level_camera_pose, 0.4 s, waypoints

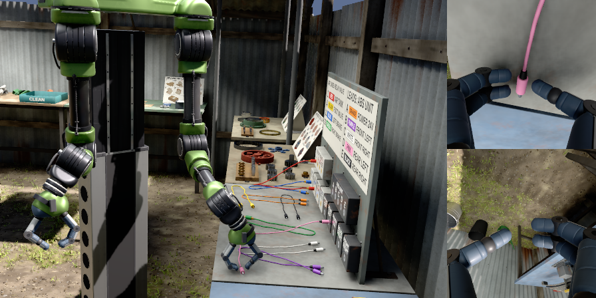R -418 573 1147, 13 97 -22, 87 0 50, 24, tips 0 -21 130, 12 20 130, -12 20 130. L 93 758 1426, 3 99 -15, 99 0 17, 24, tips 0 21 130, 12 -20 131, -12 -20 131. Base. Camera 766, 1 24 97, 100 -5 0
R396643537513597478587500550024t500500500i500500500m500500500 L523690606503599485599500517024t500500500i500500500m500500500 B500500500

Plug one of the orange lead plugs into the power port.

R396643537513597477587500550024t500499500 L523680606503599484599500517024
